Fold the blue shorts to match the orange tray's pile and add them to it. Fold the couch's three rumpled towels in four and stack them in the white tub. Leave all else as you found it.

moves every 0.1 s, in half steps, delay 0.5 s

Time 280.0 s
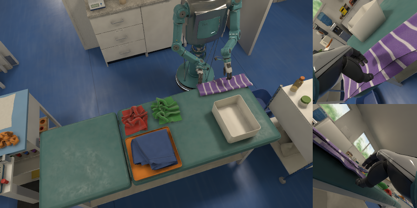C557 R577887553486555417491416446048t515515624i521578625m504578625e530840629 L632875557500600502472498596039t515480624i521426625m504426625e660833644

hold
hold
hold
L500504500
L500510500497502501500
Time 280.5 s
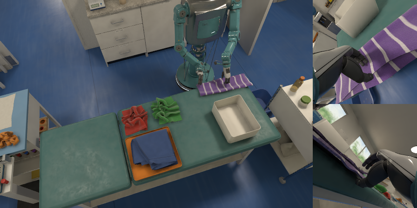C557 R577886550485548413492412453048t515515624i521578625m504578625e535840627 L630880554497599514472486595039t515480624i521426625m504426625e657829637

L500514500
L500512500
L500508500
hold
L499502502
L500500506
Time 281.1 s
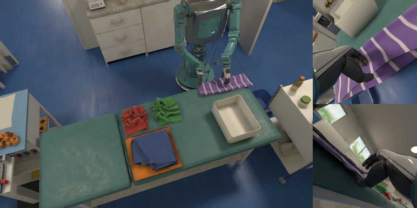C557 R577886550485548413492412453048t515515624i521578625m504578625e535840627 L630882554496599513473487595039t515480624i521426625m504426625e657830638

L497500512
L496502516
L496502516
L496500516
L495500517m500501500
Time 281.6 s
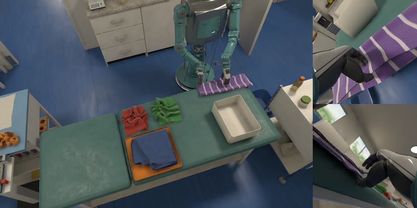C557 R577886550485548413492412453048t515515624i521578625m504578625e535840627 L630883555496599513473487595039t515480624i521426625m504426625e657830638

L495500517i500501500
L496500516
L495500511
L497502507
Lm500501499
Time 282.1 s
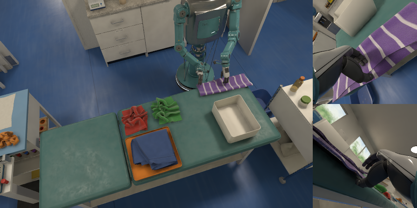C557 R577886550485548413492412453048t515515624i521578625m504578625e535840627 L629883559496599512473487595039t515480624i521426625m504425625e658832642

L499500502
hold
hold
hold
R500498500503500499500t500503500i500498500m500498500 L500490500500502500500
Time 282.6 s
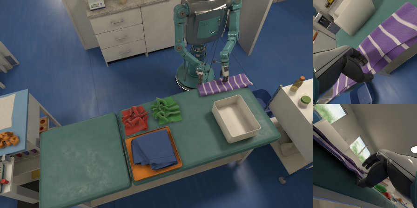C557 R577886550485548413492412453048t515515624i521578625m504578625e535840627 L628883561496599513473487595039t515480624i521426625m504426625e658833644

R501498498504500500500t500504500m500499500 L500478500502504501500m500500501
R499498497506500500500t501514498i499491499m500495499 L501466498502508501500
R500498500507500499500t500504500i500496500m500495500 L500464496500512500500
R500498500507500499500t500503500i500495500m500495500 L500466496500514500500
R500496500507500499500t499501501i500496501m500496501 L499470497500516500500
R501496498509500499500i500495500m500495500 L499474497500516500500
R501496498510500498500t500504500i500495500m500495500 L498476495498518499500
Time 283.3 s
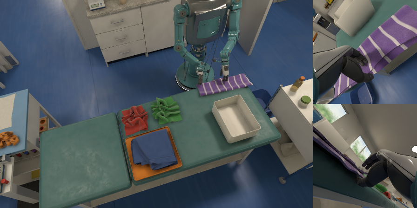C557 R577886550486550415492414450040t515520624i521575625m504576625e533840627 L628879561496599513476486596039t515480624i521426625m504426625e659833643

R499496497512500498500t500505500i500495500m500494500 L499476493498518499500
R498496499512500498500t500505500i500495500m500495500 L499476493500516500500
R498498499510500498500t500504500i500496500m500495500 L497478492499516502500
R501498498509500499500t500503499i500496499m500498499 L495480491499518502500
R501498498509500499500t501515495i500489496m500494498 L496480490498518499500
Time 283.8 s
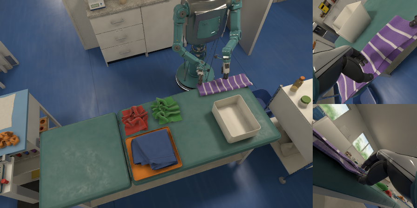C557 R577886550486556418491417445028t515525625i521567626m504569625e530840627 L628872561498599513488486598039t515480624i521426625m504426626e661831641

R499496497510500498500t502526490i499482493m500491496 L496482490498516499500
R499496497512500498500t503528488i499482492m500490496 L496484490499516502500
R499498497514500497500 L496484490499516502500
R499498497517500496500i499484493 L496486488500516500500
R499496497517500496500t503523489i498483493m501495498 L496488488498518499500
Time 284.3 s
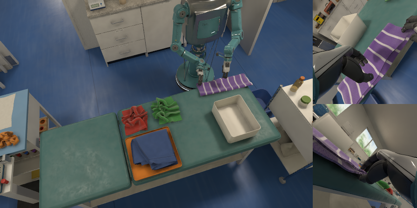C557 R577885549487564425489424436011t516534623i521558624m504562625e526839627 L627865558501599512506488599039t515480624i521426625m504426626e665829638

R500498500509500499500m501494498 L495490487498518499500
R499500502497500501500t503524489i500482493 L495490485500516500500
R500502504491500501500m500494498 L494492484500516500500
R501502503491500501500t504525488i501481492m500493497 L494494484499516502500
R501500503495500502500t503525488m500492497 L493496486497516501500
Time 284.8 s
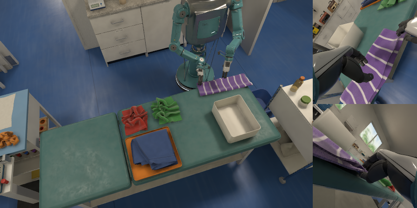C557 R577885549489574434487433427001t515540622i520556624m504556623e523839628 L626861555502599511521489597039t515480624i521426625m504426626e666826635

R502500501i492485493 L495496487498514499500
Rt502526488 L496498490500510500500
Ri493483493 L497498492500506500500
Ri498480491m501492497 L497500497
Rt505526488 L498500499
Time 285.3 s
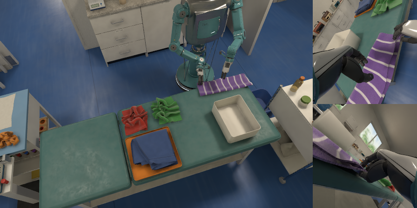C557 R577884549488571431488430430000t517540622i528552624m504555623e524839628 L624860551503599510535490593039t515480624i521426625m504426626e666823631

Rt504527487m500491496
hold
Ri497480491
hold
hold
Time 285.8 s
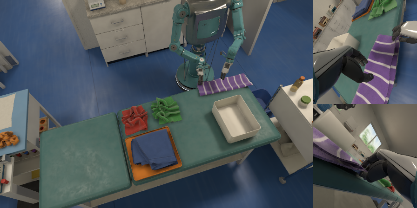C557 R577885549488571430488429430000t514541623i523554625m505555624e524839628 L623859550504599509540490591039t515480624i521426625m504426626e666821629

R498494499498500499500t506527487i498479490m501490496 L495496496500508500500
R499486497497500501500 L489492489502516501500
R502478494497500501500t506528487 L482488482503524499500
R505470493496500500500 L477486477503532499500
R504466491496500500500 L473482476503534499500
R503466493493500501500e494496489 L475482477503534499500e487454460
R503472493t507528486i499478489 L476484479503532499500e491450459
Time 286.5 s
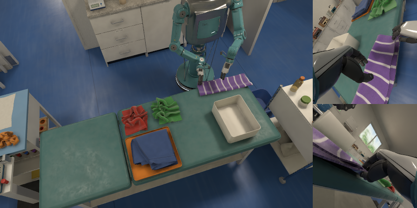C557 R577884549488570430488429431000t513540623i521554625m503554624e524839628 L623859549505599509543490589039t515480624i521426625m504426626e665820627

R502476494496500500500 L482488482503526499500e491452466
R502480494 L486490486501518498500e490464476
R502486496 L490492492501514498500e492474484
L495496496500508500500e495486491
R500498500
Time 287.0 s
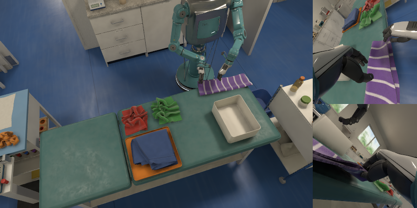C557 R578876548488567427489426434000t512541623i521554625m502554624e522838626 L617855543509599510567487573039t515480624i521426625m504426626e661809617

L500502500
hold
hold
hold
hold
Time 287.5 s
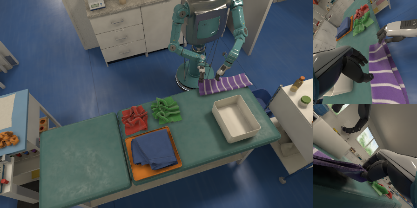C557 R578872546488566426489425435000t512541623i521554625m502554624e522838625 L614853541511599510576485563039t515480624i521426625m504426626e659803614

hold
R502500501 L502500501
R506500502 L505500504 B501499498
R507500505 L508500506500498500500 B503499496
R508500506499498502500 L510500508 B504500494
R512500507499496502500 L513500510500496500500 B504500493
R516500509500496500500 L518500514 B505499491
R517500511500496500500 L519500517500496500500 B506499489
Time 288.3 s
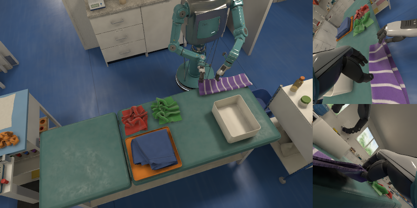C557 R578872547488566426489425435000t512541623i521554625m502554624e522838626 L614853541511599510576485564039t515480624i521426625m504426626e660804614

R520500510500494500500 L523500518502494501500 B507499487
R524500515500494500500 L526500520500494500500 B507499486
R526500515500494500500 L527500524500494500500 B508499485
R527500518500492500500 L528500527500494500500 B509499484
R530500517500492500500 L532500527502492501500 B510499482
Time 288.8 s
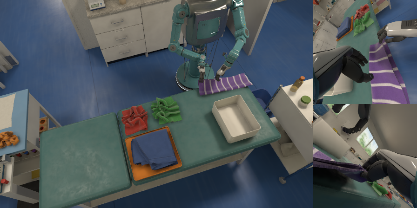C557 R578872547487566426489425435000t512541623i521554625m502554624e522838626 L614853541511599509576486563039t515480624i521426625m504426626e663807611

R532500518500492500500 L534502527502492501500 B511499481
R535500521500492500500 L537502531501492498500 B511499480
R536500522500490500500 L539500531501492498500 B511499479
R536500524498490499500 L538500533500490500500 B512498478
R536500524498490499500 L540500534500490500500 B513498478
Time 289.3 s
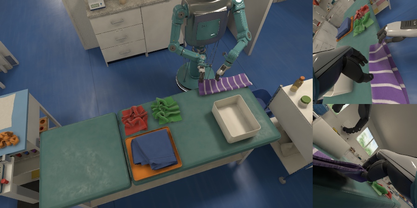C557 R578872547487566426489425435000t512541623i521554625m502554624e522839626 L614853541511599509576486564039t515480624i521426625m504426626e669812608

R538502523500490500500e511502500 L540502534502490501500 B513498477
R540500523500490500500m502490495 L541500537502490501500 B513499477
R539500525500490500500 L543500537500490500500 B513499476
R539500525500490500500 L544500536500490500500 B513498476
R539500525500490500500 L543500537503490499500 B513498476
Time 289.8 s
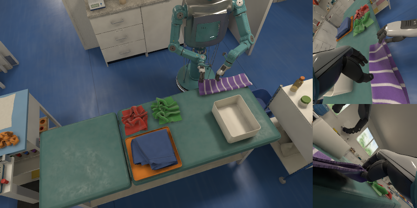C557 R578872547487566426489425435000t512541623i521554625m502555624e522840627 L614853540511599509576486564039t515480624i521426625m504426626e675816602

R537500524500490500500 L543500537503492499500 B513498476
R539500525500490500500 L544500536500490500500 B513498476
R540500523500490500500 L542502535500490500500 B513498477
R538500523500490500500 L540500534500490500500 B513499477
R536500522500490500500 L540500534500492500500 B512499478
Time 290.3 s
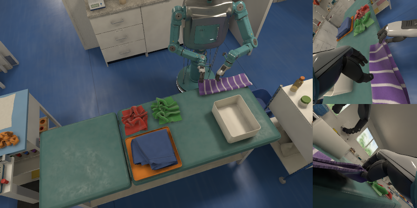C557 R578872546487566426489425435000t512541623i521554625m503555624e522841627 L614853540511599509576486564039t515480624i521426625m504426626e681819596

R536500522500492500500 L540500534502492501500 B511499478
R534500523501492498500 L536500533503492499500 B511498479
R533500520501492498500 L535500530501492498500 B511498480
R530500517500492500500e507500499 L532500527500492500500 B511499482
R530500517500492500500 L532500527500492500500 B510499483
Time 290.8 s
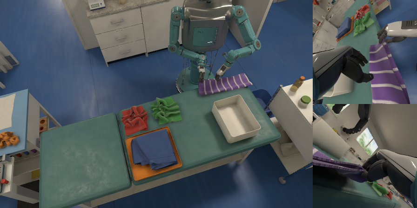C557 R578872546487566426489425435000t512541623i521554625m503555625e522841628 L614853540511599509576486564039t515480624i521426625m504426626e686819590

R528498516500494500500 L530502526500492500500 B509499484
R524500516500494500500 L526500522500494500500 B508499485
R520500515500494500500 L524500521500496500500 B507499486
R519500512500494500500 L521500517500496500500 B506499488
R518500510500496500500 L519500517500496500500 B506499490
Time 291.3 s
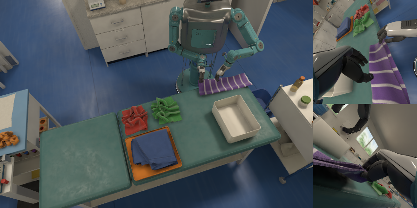C557 R578872546487566426489425435000t512541623i521554625m503555625e522842628 L614853540511599510576486564039t515480624i521426625m504426626e689817584

R516500509500496500500 L516500513500496500500 B505500491
R512500507 L513500510 B504500493
R508500506500498500500 L510500508502498501500 B503500495
R505500504 L506500507 B502500497
B501500498
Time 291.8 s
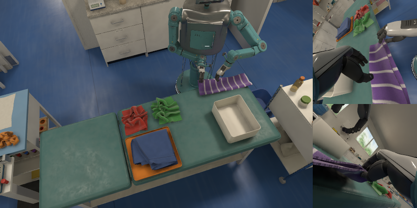C557 R578872546487566426489425435000t512541623i521554625m503555625e522842629 L614853540511599509576486563039t515480624i521426625m504426626e692814581

hold
L500500500
R500500500
hold
hold
